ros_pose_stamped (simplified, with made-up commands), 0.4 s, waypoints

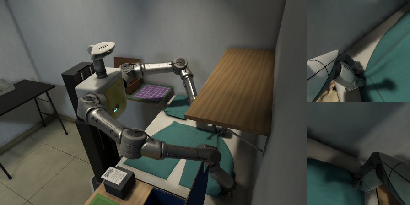R 814 -303 19, 0 0 -100, 90 -44 0, 2, tips 16 35 136, 25 51 135, 7 55 136, -11 51 132. L 758 130 19, 1 0 -100, -99 15 -1, 4, tips 16 -35 135, 26 -55 136, 7 -55 136, -11 -52 132. Base. Camera 768 -941 904, -33 79 -52, 94 33 -10
right_pose: {position: {x: 0.8140, y: -0.3028, z: 0.0188}, orientation: {x: 0.848, y: 0.530, z: 0.000, w: 0.002}}
right_gripper: {position: 0.0020}
right_thumb: {thumb_x: 0.0158, thumb_y: 0.0349, thumb_z: 0.1357}
right_index: {index_x: 0.0245, index_y: 0.0512, index_z: 0.1346}
right_middle: {middle_x: 0.0066, middle_y: 0.0548, middle_z: 0.1363}
right_ring: {ring_x: -0.0111, ring_y: 0.0515, ring_z: 0.1317}
left_pose: {position: {x: 0.7584, y: 0.1296, z: 0.0188}, orientation: {x: -0.651, y: 0.759, z: -0.002, w: 0.003}}
left_gripper: {position: 0.0036}
left_thumb: {thumb_x: 0.0159, thumb_y: -0.0351, thumb_z: 0.1351}
left_index: {index_x: 0.0255, index_y: -0.0547, index_z: 0.1357}
left_middle: {middle_x: 0.0069, middle_y: -0.0550, middle_z: 0.1364}
left_ring: {ring_x: -0.0110, ring_y: -0.0518, ring_z: 0.1316}
base: {forward: 0.0000, left: 0.0000, turn_left: 0.000}

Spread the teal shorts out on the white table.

right_pose: {position: {x: 0.8130, y: -0.3030, z: 0.0176}, orientation: {x: 0.848, y: 0.530, z: 0.000, w: 0.002}}
right_gripper: {position: 0.0000}
right_thumb: {thumb_x: 0.0231, thumb_y: 0.0836, thumb_z: 0.1118}
right_index: {index_x: 0.0185, index_y: 0.0306, index_z: 0.1234}
right_middle: {middle_x: 0.0057, middle_y: 0.0449, middle_z: 0.1293}
right_ring: {ring_x: -0.0111, ring_y: 0.0514, ring_z: 0.1317}
left_pose: {position: {x: 0.7568, y: 0.1305, z: 0.0156}, orientation: {x: -0.651, y: 0.759, z: 0.000, w: 0.002}}
left_gripper: {position: 0.0000}
left_thumb: {thumb_x: 0.0219, thumb_y: -0.0801, thumb_z: 0.1131}
left_index: {index_x: 0.0195, index_y: -0.0317, index_z: 0.1237}
left_middle: {middle_x: 0.0059, middle_y: -0.0420, middle_z: 0.1284}
left_ring: {ring_x: -0.0110, ring_y: -0.0517, ring_z: 0.1316}
base: {forward: -0.0002, left: 0.0000, turn_left: 0.000}
